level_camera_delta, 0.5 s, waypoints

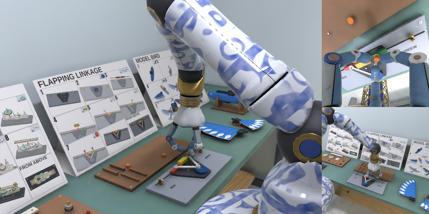R 82 435 884, -2 100 -1, 100 1 -7, 20, tips 0 -18 133, 16 9 132, -15 9 133. Base. Camera 485, 0 32 95, 100 -1 0

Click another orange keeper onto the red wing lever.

R434509537502482498501t500500500i501500500m500500500
